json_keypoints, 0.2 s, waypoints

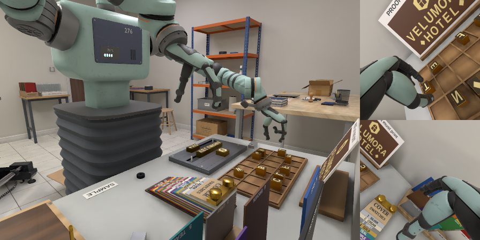R 468 -85 251, 0 0 -100, 100 0 0, 81, tips 13 -10 103, 18 89 104, 3 90 105. L 513 335 75, 0 -1 -100, -100 -6 0, 18, tips 13 -18 104, 12 -61 105, 6 -37 62. Base. Camera 713 -421 303, -64 74 -22, 76 65 0
{"right": {"points": [468.1, -85.1, 370.8, 417.6, -85.4, 250.8, 518.2, -85.3, 250.7], "thumb": [12.6, -10.3, 103.3], "index": [17.8, 89.0, 104.3], "middle": [3.4, 89.6, 105.3]}, "left": {"points": [513.6, 336.1, 194.7, 494.3, 333.9, 74.8, 532.0, 336.4, 74.6], "thumb": [12.7, -18.3, 104.0], "index": [12.5, -60.6, 105.1], "middle": [5.6, -36.8, 62.5]}, "base": [0.0, 0.0, 0.000]}

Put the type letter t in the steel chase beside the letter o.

{"right": {"points": [467.7, -85.3, 370.3, 417.0, -85.5, 250.5, 517.6, -85.5, 250.2]}, "left": {"points": [537.3, 350.2, 193.7, 518.6, 348.7, 73.7, 556.0, 351.5, 73.7], "thumb": [12.8, -18.1, 104.1], "index": [12.5, -59.7, 105.1], "middle": [5.6, -36.0, 62.2]}}
